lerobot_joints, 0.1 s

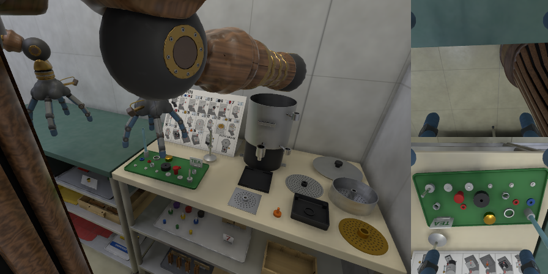R joints 24 80 -94 133 80 -94 64, 405 23 182, 0 0 -100, 70 71 0, 195, tips 0 -110 179, 109 0 179, 0 109 179, -109 0 179. L joints 102 107 -108 142 -94 65 -9, 355 475 189, 1 0 -100, 68 -74 0, 195, tips 0 110 179, 110 0 179, 0 -110 179, -110 0 179. Torso joints 368. Base. Camera -147 -403 548, 82 34 -46, 39 -92 2
{"right_j1.pos": 24.1, "right_j2.pos": 79.9, "right_j3.pos": -94.1, "right_j4.pos": 133.3, "right_j5.pos": 79.6, "right_j6.pos": -93.8, "right_j7.pos": 63.9, "right_grip.pos": 100, "right_thumb_x.pos": 0.0, "right_thumb_y.pos": -109.6, "right_thumb_z.pos": 178.9, "right_index_x.pos": 109.4, "right_index_y.pos": 0.0, "right_index_z.pos": 179.0, "right_middle_x.pos": 0.0, "right_middle_y.pos": 109.4, "right_middle_z.pos": 179.0, "right_ring_x.pos": -109.5, "right_ring_y.pos": 0.0, "right_ring_z.pos": 179.0, "left_j1.pos": 102.1, "left_j2.pos": 107.1, "left_j3.pos": -107.8, "left_j4.pos": 142.2, "left_j5.pos": -93.9, "left_j6.pos": 65.4, "left_j7.pos": -9.0, "left_grip.pos": 100, "left_thumb_x.pos": 0.0, "left_thumb_y.pos": 109.8, "left_thumb_z.pos": 178.8, "left_index_x.pos": 109.8, "left_index_y.pos": 0.0, "left_index_z.pos": 178.8, "left_middle_x.pos": 0.0, "left_middle_y.pos": -109.8, "left_middle_z.pos": 178.8, "left_ring_x.pos": -109.8, "left_ring_y.pos": 0.0, "left_ring_z.pos": 178.8, "t1.pos": 368.1, "forward.pos": 0.0, "left.pos": 0.0, "turn_left.pos": 0.0}

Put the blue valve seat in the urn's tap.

{"right_j1.pos": 20.6, "right_j2.pos": 78.1, "right_j3.pos": -95.2, "right_j4.pos": 130.6, "right_j5.pos": 79.2, "right_j6.pos": -92.6, "right_j7.pos": 60.5, "right_grip.pos": 100, "right_thumb_x.pos": 0.0, "right_thumb_y.pos": -109.6, "right_thumb_z.pos": 178.9, "right_index_x.pos": 109.4, "right_index_y.pos": 0.0, "right_index_z.pos": 179.0, "right_middle_x.pos": 0.0, "right_middle_y.pos": 109.4, "right_middle_z.pos": 179.0, "right_ring_x.pos": -109.4, "right_ring_y.pos": 0.0, "right_ring_z.pos": 179.0, "left_j1.pos": 102.1, "left_j2.pos": 107.1, "left_j3.pos": -107.9, "left_j4.pos": 142.1, "left_j5.pos": -93.9, "left_j6.pos": 65.3, "left_j7.pos": -9.1, "left_grip.pos": 100, "left_thumb_x.pos": 0.0, "left_thumb_y.pos": 109.8, "left_thumb_z.pos": 178.8, "left_index_x.pos": 109.8, "left_index_y.pos": 0.0, "left_index_z.pos": 178.8, "left_middle_x.pos": 0.0, "left_middle_y.pos": -109.9, "left_middle_z.pos": 178.8, "left_ring_x.pos": -109.8, "left_ring_y.pos": 0.0, "left_ring_z.pos": 178.8, "t1.pos": 368.0, "forward.pos": 0.0, "left.pos": 0.0, "turn_left.pos": 0.0}
